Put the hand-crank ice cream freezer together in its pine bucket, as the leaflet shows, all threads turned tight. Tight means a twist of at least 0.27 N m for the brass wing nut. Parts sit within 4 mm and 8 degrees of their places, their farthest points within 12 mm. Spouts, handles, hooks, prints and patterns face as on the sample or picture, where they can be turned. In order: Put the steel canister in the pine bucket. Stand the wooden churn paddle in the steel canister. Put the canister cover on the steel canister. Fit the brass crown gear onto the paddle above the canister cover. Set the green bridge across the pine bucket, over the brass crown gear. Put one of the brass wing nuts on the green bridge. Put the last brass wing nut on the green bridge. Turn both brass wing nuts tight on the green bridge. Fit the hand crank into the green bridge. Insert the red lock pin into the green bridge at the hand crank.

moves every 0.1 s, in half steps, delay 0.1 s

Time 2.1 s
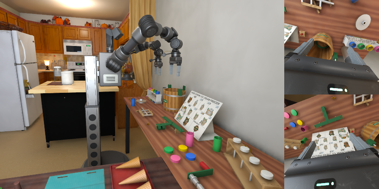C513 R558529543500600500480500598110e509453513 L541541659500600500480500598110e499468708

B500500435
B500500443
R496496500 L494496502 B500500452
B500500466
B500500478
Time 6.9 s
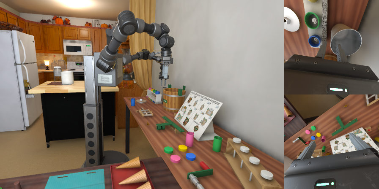C513 R537529513500600500504500600110e479453492 L564583729500600500599500514032e508493741

L499556503501500497500
L500546500
L499532498500500500500
L499514498
L500504500
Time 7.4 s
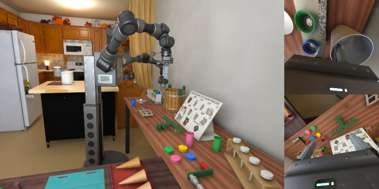C513 R537529513500600500504500600110e479453493 L564594730500600500599500514032e509500742

hold
L500500500500500500468
hold
hold
hold
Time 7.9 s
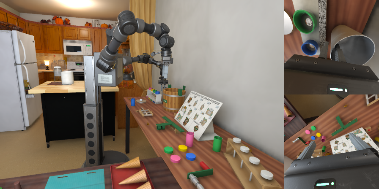C513 R537529513500600500504500600110e478453492 L564595730500600500599500514015e509501742

hold
hold
L500496500
L500484500
L500470500
L502462499
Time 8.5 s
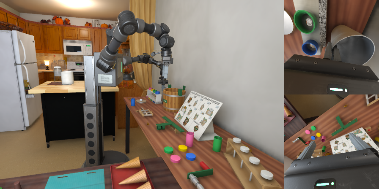C513 R538529513500600500504500600110e479453493 L564593730499600500599501514004e509499741

L499464498
L500476500
hold
L498498501
L500498500501500497500
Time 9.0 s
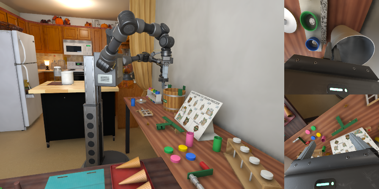C513 R537529513500600500504500600110e479453493 L564588730500600500599500514004e508497742

hold
hold
hold
hold
L500470493501504497500
